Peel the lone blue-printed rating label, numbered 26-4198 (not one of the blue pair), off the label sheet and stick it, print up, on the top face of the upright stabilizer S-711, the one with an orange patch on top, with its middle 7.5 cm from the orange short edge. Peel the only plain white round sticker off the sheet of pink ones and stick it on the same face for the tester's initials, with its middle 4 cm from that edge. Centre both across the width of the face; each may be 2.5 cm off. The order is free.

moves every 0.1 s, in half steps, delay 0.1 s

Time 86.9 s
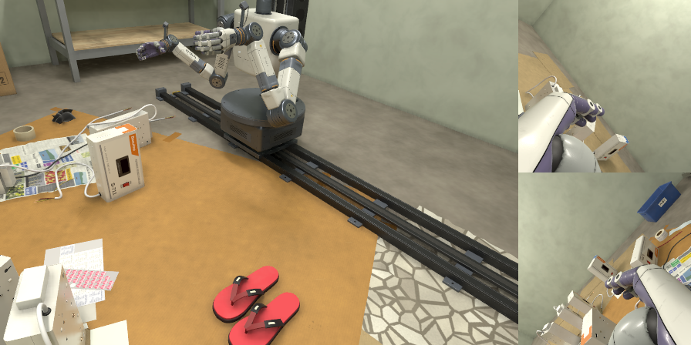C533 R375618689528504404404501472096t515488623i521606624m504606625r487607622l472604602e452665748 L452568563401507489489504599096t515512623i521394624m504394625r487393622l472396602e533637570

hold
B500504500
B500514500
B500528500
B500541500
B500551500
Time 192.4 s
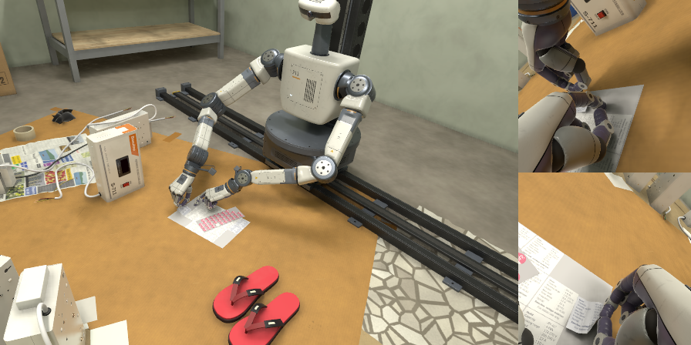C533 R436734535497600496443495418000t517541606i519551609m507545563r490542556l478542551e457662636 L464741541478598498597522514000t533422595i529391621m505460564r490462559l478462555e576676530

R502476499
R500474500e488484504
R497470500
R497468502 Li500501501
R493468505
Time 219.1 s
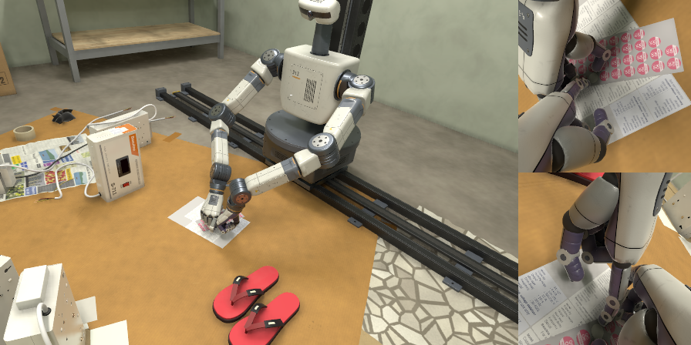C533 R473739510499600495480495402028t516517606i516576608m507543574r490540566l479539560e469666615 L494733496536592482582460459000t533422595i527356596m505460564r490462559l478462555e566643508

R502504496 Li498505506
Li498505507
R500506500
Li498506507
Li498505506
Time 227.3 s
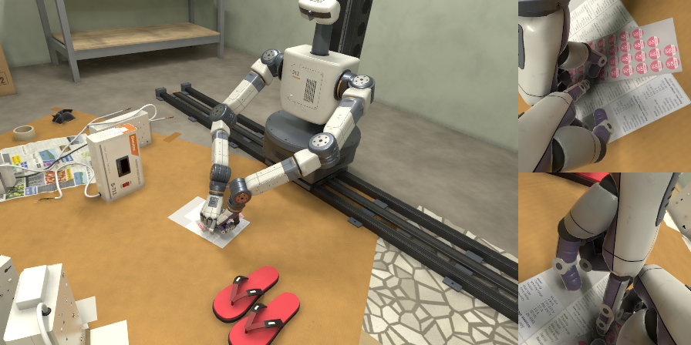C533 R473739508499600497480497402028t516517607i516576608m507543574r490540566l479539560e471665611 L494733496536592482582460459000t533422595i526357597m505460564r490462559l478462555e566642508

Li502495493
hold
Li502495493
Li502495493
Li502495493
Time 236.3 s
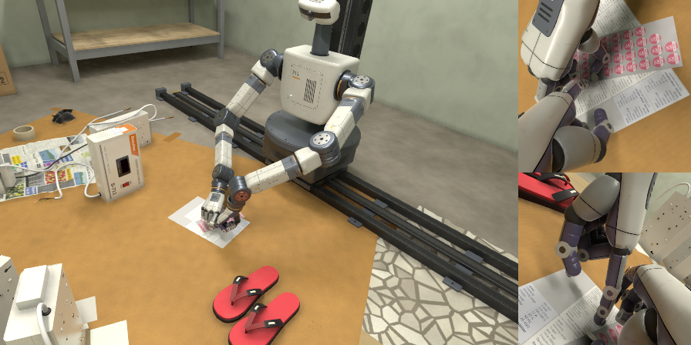C533 R472736506494594468481467407028t516517606i516576608m507543574r490540566l479539560e474675623 L495730494538590481581457460000t533422595i527357597m505460564r490462559l478462555e566641507

L501506504
L502502506
hold
L500500503i500500501
hold
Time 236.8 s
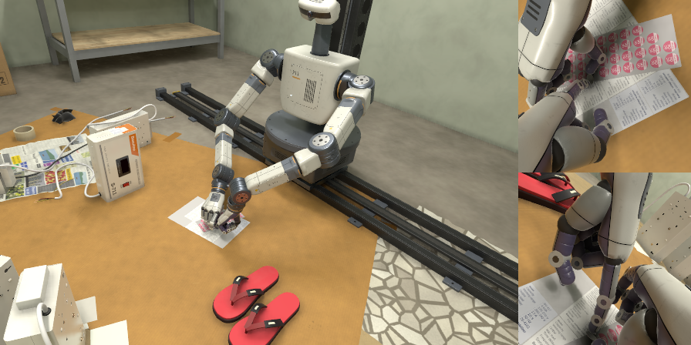C533 R472736506494594468481467407028t516517606i516576608m507543574r490540566l479539560e474675623 L495732495538590481581457460000t533422595i527356596m505460564r490462559l478462555e566642508

Li500501501
Li501500500
Li501498496
R502500499 Li501497495
R503498498
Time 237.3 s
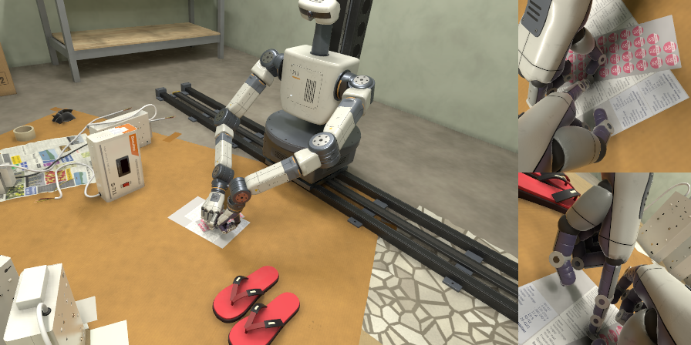C533 R473736506494594468481467407028t516517606i516576608m507543574r490540566l479539560e474675623 L495732495538590481581457460000t533422595i527356596m505460564r490462559l478462555e566642508

R505498497 L502500499i500501501
R505498497 Li499503504
R505498497498500501500
R503498498496500501500 L502498499
R503496498494500502500
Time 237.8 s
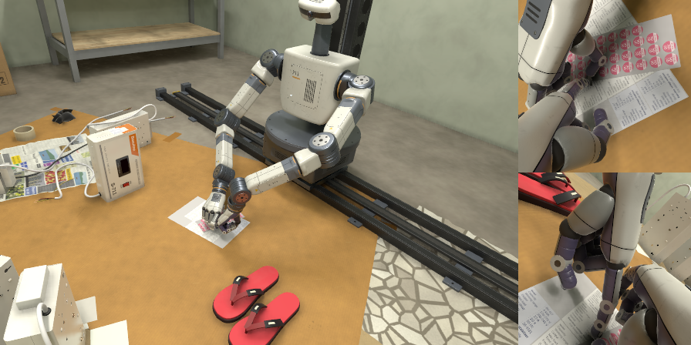C533 R474736506493594467481467408028t516517606i516576608m507543574r490540566l479539560e475675623 L495732495538590481581457460000t533422595i527356596m505460564r490462559l478462555e566642508

R500496497494500502500 L502500499
R500496497496500501500
hold
L499500498
R500500500498500501500
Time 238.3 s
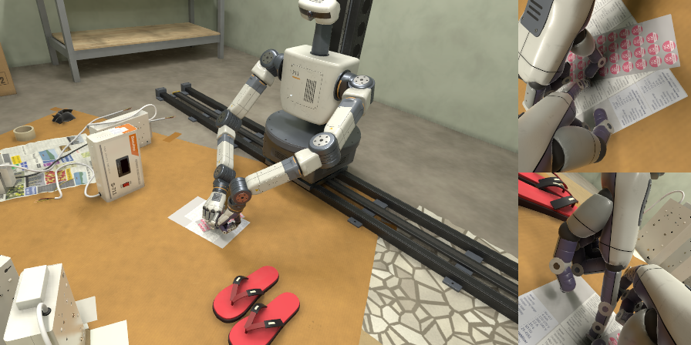C533 R474735505493593464481463409028t516517606i516576608m507543574r490540566l479539560e477677624 L495732495538590481581457460000t533422595i527357596m505460564r490462559l478462555e566642507

L500500500
hold
hold
hold
hold
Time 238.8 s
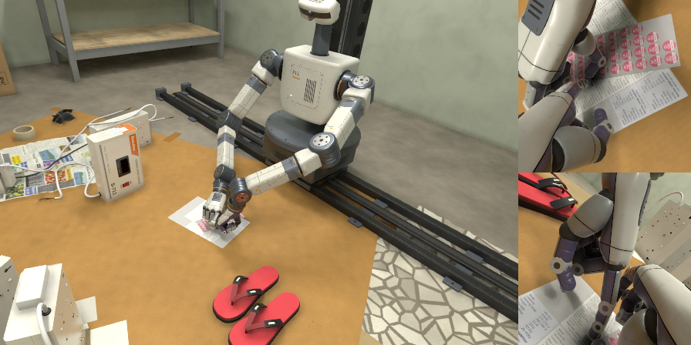C533 R474735505492593463482462409028t516517606i516576608m507543574r490540566l479539560e477677624 L495732494538590481581457460000t533422595i527357596m505460564r490462559l478462555e566642507

hold
hold
L500500497
L498498494
L500498493
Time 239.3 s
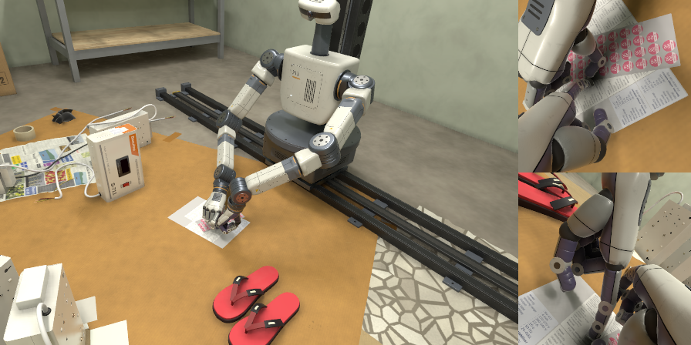C533 R474735505492593463482462409028t516517606i516576608m507543574r490540566l479539560e477677624 L495732494538590481581457460000t533422595i527357596m505460564r490462559l478462555e566642507

L500498493
hold
hold
hold
R500500497e497492495
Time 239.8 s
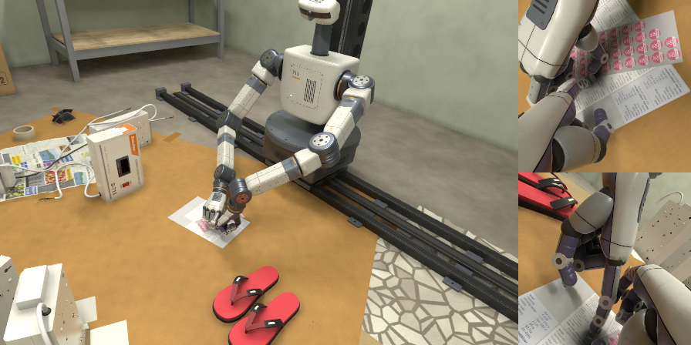C533 R474735505492593463482462409028t516517606i516576608m507543574r490540566l479539560e477677624 L495732493538590481581457460000t533422595i527357596m505460564r490462559l478462555e566642508

R498498494e494492492
R498496494
R498498494
R500498493 L500500497
R500498493
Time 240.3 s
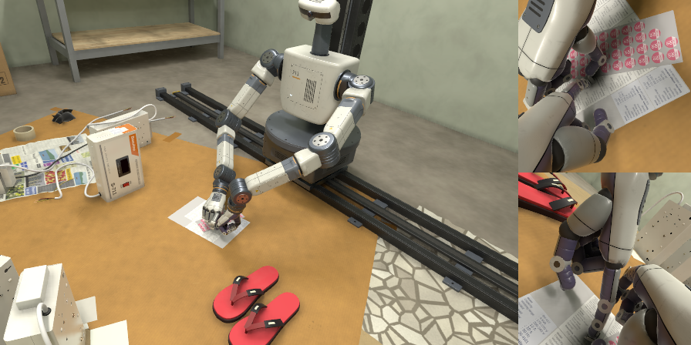C533 R473735504492593463482462409028t516517606i516576608m507543574r490540566l479539560e476676623 L495732493538590481581457460000t533422595i527357596m505460564r490462559l478462555e566642508

R500500493
R498500494 L500500500
R498500494
hold
R499502498
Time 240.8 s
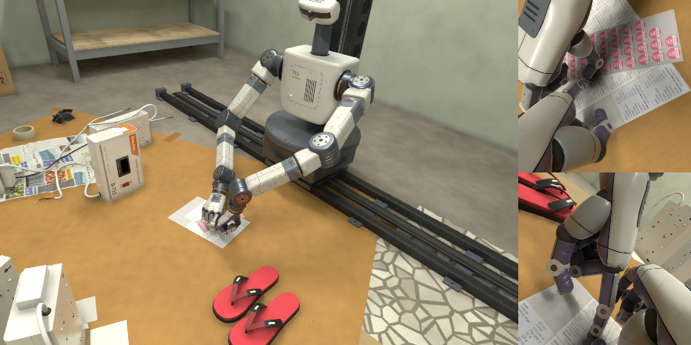C533 R473734502492593463482462409028t516517606i516576608m507543574r490540566l479539560e477675621 L495732493538590481581457460000t533422595i527357596m505460564r490462559l478462555e566642508

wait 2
R500500500
hold
L500500497
R500500497
hold
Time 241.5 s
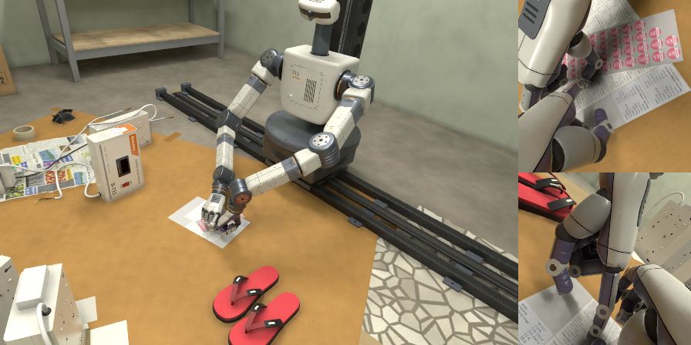C533 R473735502492593463482462409027t516517606i516576608m507543574r490540566l479539560e477675621 L495732492538590481581457460000t533422595i527357596m505460564r490462559l478462555e566642508

R500500497
R499500498
hold
R500500500
R502500503t501500500 Li501500500
